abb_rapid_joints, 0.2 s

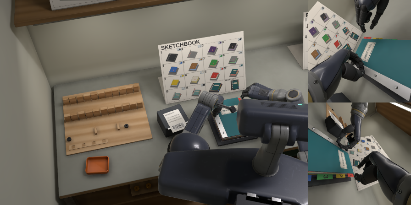R joints 2 49 -19 42 78 -61 -98, 659 27 97, 38 41 -83, 4 89 45, 9, tips 15 30 124, 15 64 126, 6 44 74, -10 40 66, -21 39 60. L joints 26 31 -41 85 17 -72 6, 576 154 62, 0 1 -100, -98 21 0, 13, tips 16 -33 124, 24 -61 125, 6 -60 125, -10 -40 60, -21 -40 55. Torso joints 602. Base. Camera -494 141 1422, 61 18 -77, 23 -97 -4
T_ROB_R: MoveAbsJ [1.7,48.6,-18.9,41.9,78.3,-60.6,-98.4], vmax, fine, tool0;
T_ROB_R: g_MoveTo 9.1;
T_ROB_R: Set_thumb [14.9,29.6,124.2];
T_ROB_R: Set_index [15.2,63.6,125.5];
T_ROB_R: Set_middle [6.4,43.8,74.1];
T_ROB_R: Set_ring [-9.6,40.0,66.2];
T_ROB_R: Set_little [-21.3,39.3,59.6];
T_ROB_L: MoveAbsJ [25.8,31.3,-41.4,85.3,17.2,-71.8,5.6], vmax, fine, tool0;
T_ROB_L: g_MoveTo 12.8;
T_ROB_L: Set_thumb [16.0,-33.0,123.8];
T_ROB_L: Set_index [23.8,-61.4,125.2];
T_ROB_L: Set_middle [6.2,-60.3,125.0];
T_ROB_L: Set_ring [-9.6,-40.0,60.1];
T_ROB_L: Set_little [-21.0,-39.7,54.7];
Set_torso [601.6];
Set_base [0.0,0.0,0.0];

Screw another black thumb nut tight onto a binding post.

T_ROB_R: Set_thumb [14.9,29.9,124.2];
T_ROB_R: Set_index [15.5,63.7,125.7];
T_ROB_R: Set_middle [6.4,43.7,74.1];
T_ROB_R: Set_ring [-9.6,40.0,65.8];
T_ROB_R: Set_little [-21.1,39.3,59.7];
T_ROB_L: MoveAbsJ [30.0,36.4,-41.7,78.4,39.7,-71.9,-25.7], vmax, fine, tool0;
T_ROB_L: g_MoveTo 0.0;
T_ROB_L: Set_thumb [15.0,-43.5,120.7];
T_ROB_L: Set_index [22.8,-55.2,123.5];
T_ROB_L: Set_middle [6.1,-55.7,123.2];
T_ROB_L: Set_ring [-9.7,-40.6,57.6];
T_ROB_L: Set_little [-21.0,-40.2,52.7];
Set_base [-0.1,0.1,0.0];
